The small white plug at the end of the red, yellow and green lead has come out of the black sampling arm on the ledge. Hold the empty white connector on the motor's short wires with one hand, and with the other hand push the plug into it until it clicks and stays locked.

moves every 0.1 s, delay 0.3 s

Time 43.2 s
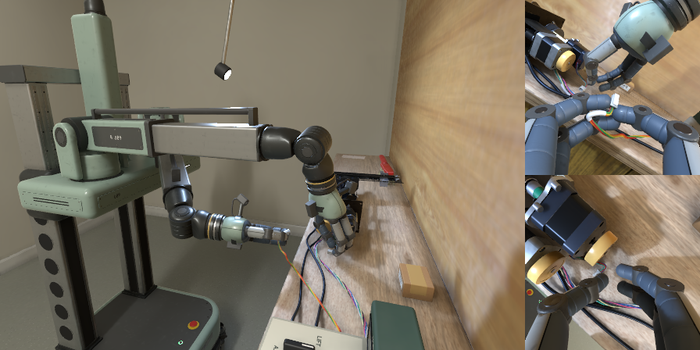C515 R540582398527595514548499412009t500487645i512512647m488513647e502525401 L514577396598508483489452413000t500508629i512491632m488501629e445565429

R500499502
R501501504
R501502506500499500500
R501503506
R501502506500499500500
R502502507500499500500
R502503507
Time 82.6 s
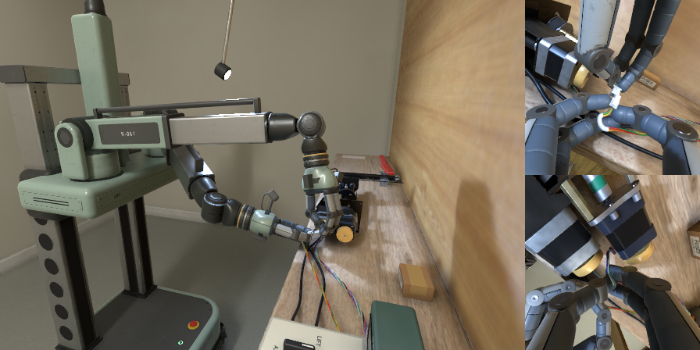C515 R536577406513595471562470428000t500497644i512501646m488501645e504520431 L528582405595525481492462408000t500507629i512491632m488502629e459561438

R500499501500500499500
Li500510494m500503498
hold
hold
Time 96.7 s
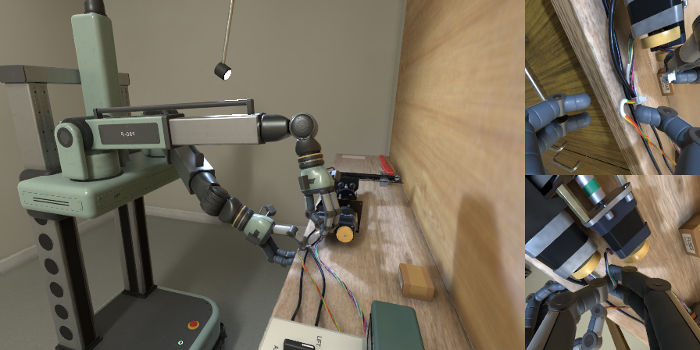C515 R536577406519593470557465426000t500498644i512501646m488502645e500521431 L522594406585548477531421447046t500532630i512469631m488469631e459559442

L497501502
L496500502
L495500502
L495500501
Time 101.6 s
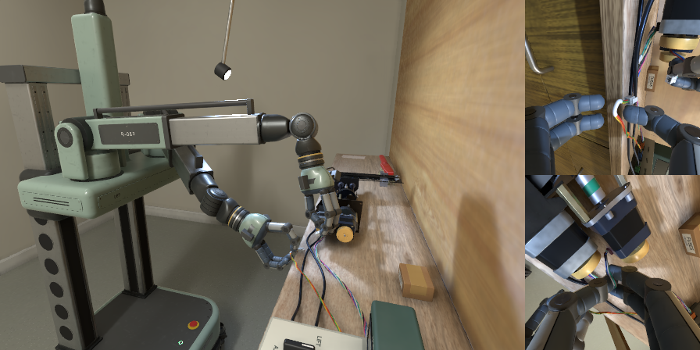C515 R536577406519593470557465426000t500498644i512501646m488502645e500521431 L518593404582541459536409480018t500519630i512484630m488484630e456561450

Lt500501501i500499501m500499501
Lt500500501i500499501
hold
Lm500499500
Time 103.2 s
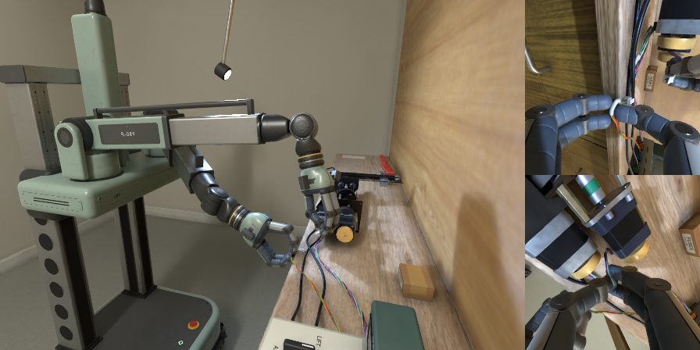C515 R536577406519593470557465426000t500498644i512501646m488502645e500521431 L519593404581541459536409480001t500510630i512492631m488492631e457561450

L495498499500496500500t500496497i500504498m500504498
L495498499500495500500t500490493i500508495m500508495
L495498500500495500500t500484489i500511492m500511492
L495498500500495500500t500484488i500512491m500512491
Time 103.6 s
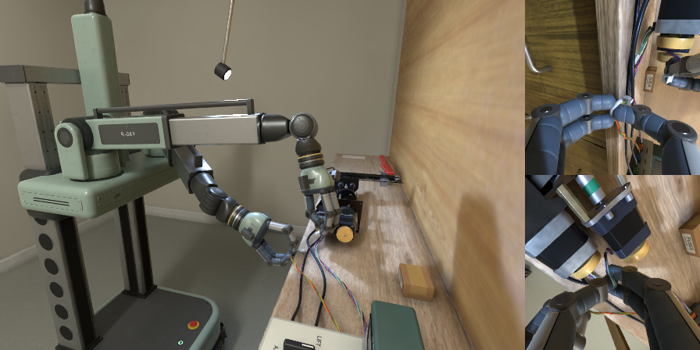C515 R536577406519593470557465426000t500498644i512501646m488502645e500521431 L518592404582541461536409481000t500509631i512495632m488495632e456561449

L496498500500496500500m500511492
L497499500500497500500t500487490m500510493
Lt500487491i500510494
hold
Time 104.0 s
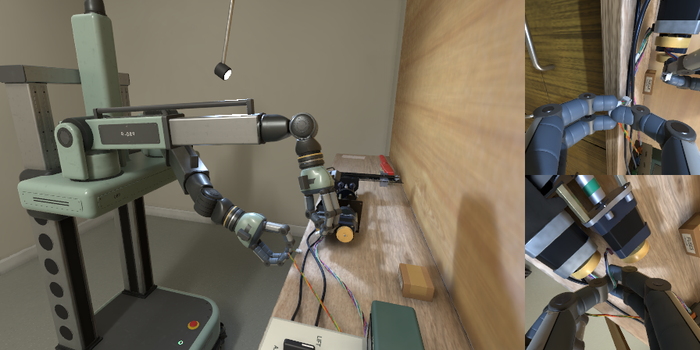C515 R536577406519593470557465426000t500498644i512501646m488502645e500521431 L516592404584541465537409483000t500506629i512497630m488497630e453560446

hold
hold
Lm500510494
Lt500492494i500505496m500506496
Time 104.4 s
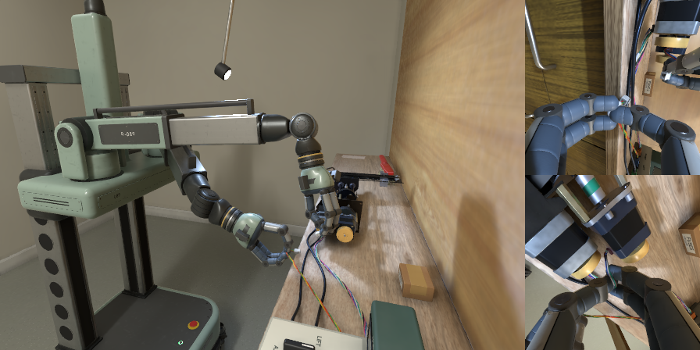C515 R536577406519593470557465426000t500498644i512501646m488502645e500521431 L516592403585541468538409484000t500505629i512498629m488498629e452560445

Lt500501498i500497499m500497499
Lt500507501i500491501m500491501
Lt500509501i500490501m500490501
L499499501t500509502i500489502m500490502
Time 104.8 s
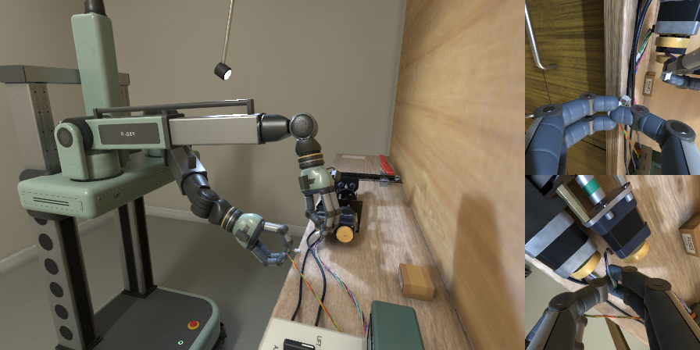C515 R536577406519593470557465426000t500498644i512501646m488502645e500521431 L516592404585541468538409484000t500505629i512498629m488497630e452560445

hold
Lt500501501i500498501m500499501
Li500501500m500501500
Lt500499500i500502500
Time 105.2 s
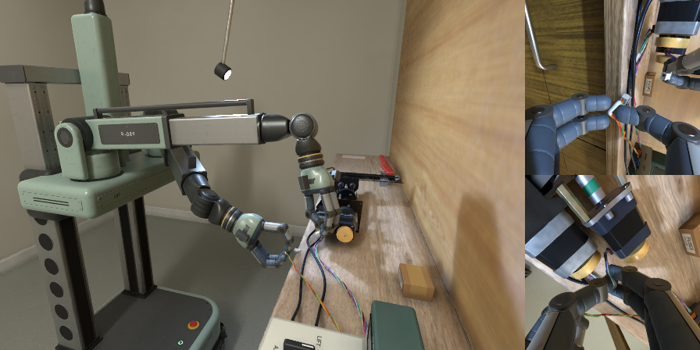C515 R536577406519593470557465426000t500498644i512501646m488502645e500521431 L516592404585541468538409484007t500513629i512489630m488489630e452560445

hold
hold
hold
hold
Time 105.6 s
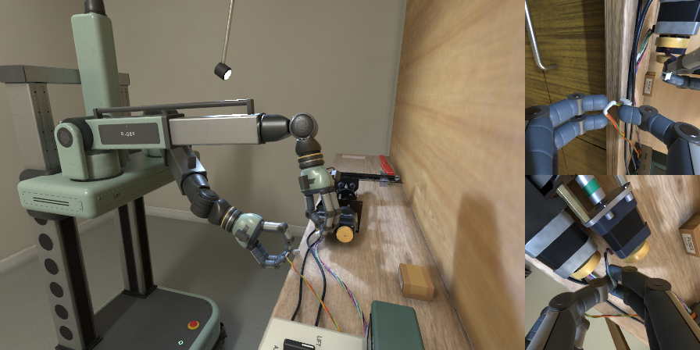C515 R536577406519593470557465426000t500498644i512501646m488502645e500521431 L515592404585541468538409484010t500514630i512487631m488487631e452560445

hold
L498498501t500503500i500497500m500497500
L495497502
L493495503500500499500t500502500
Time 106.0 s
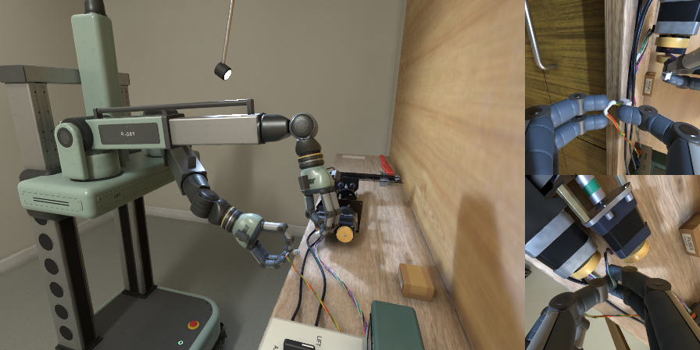C515 R536577406519593470557465426000t500498644i512501646m488502645e500521431 L515592404585541468538409484009t500514629i512488630m488488631e452560445

L492495504501502498500m500499500
L493496504503505495500
L495498505506509492500
L497499505507512489500
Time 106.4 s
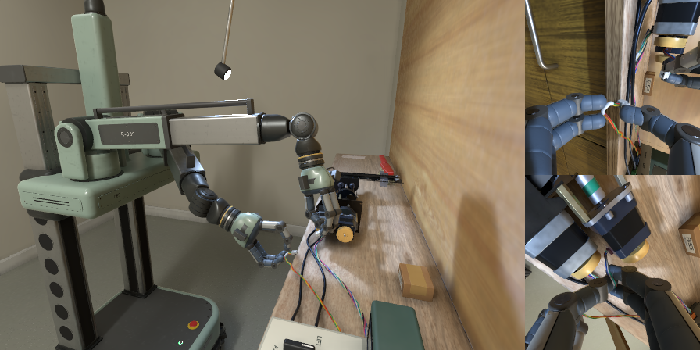C515 R536577406519593470557465426000t500498644i512501646m488502645e500521431 L514591404585541468537409483014t500516630i512485630m488485631e451560445

L498499505508514488500
L497499505508514487500
L497499505509514487500
L497499505509514487500
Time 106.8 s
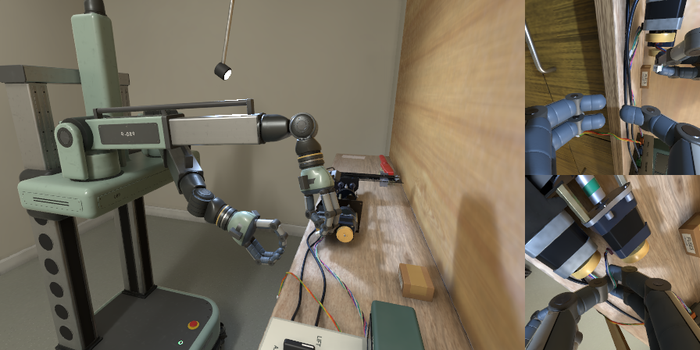C515 R536577406519593470557465426000t500498644i512501646m488502645e500521431 L512590405585536462528407475014t500516629i512485630m488485631e449561450

L498499505508514488500
L498499505508514488500
L498499504508514488500
L498499504507511491500
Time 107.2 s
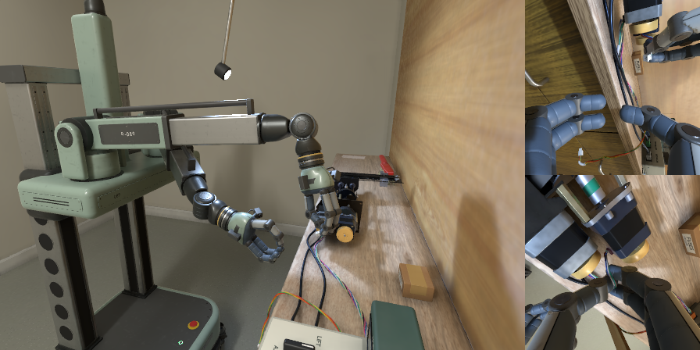C515 R536577406519593470557465426000t500498644i512501646m488502645e500521431 L511590407583527451508408462014t500516629i512485630m488485631e449565457

L499499503504508494500
L499499502502504497500
L500500501
hold
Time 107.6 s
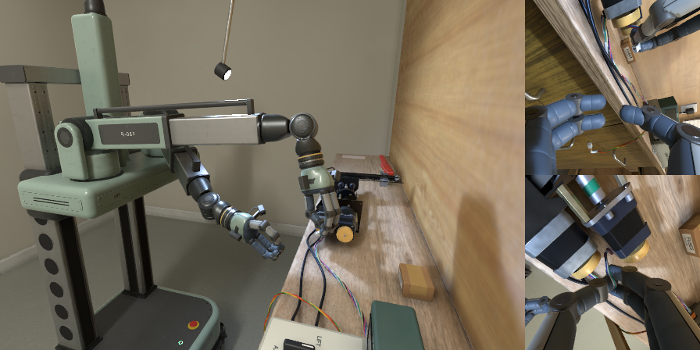C515 R536577406519593470557465426000t500498644i512501646m488502645e500521431 L510590408577521440488412454014t500516629i512485630m488485631e451568464

hold
hold
hold
hold
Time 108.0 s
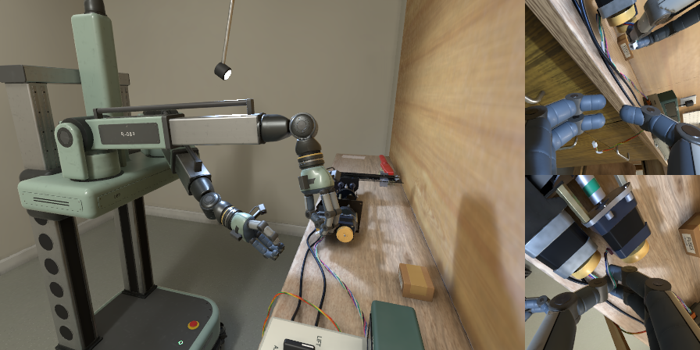C515 R536577406519593470557465426000t500498644i512501646m488502645e500521431 L510590408576520438484413453014t500516629i512485630m488485631e452568466

hold
hold
Lt500501501i500499501m500499501
Lt500509509i500491509m500491509
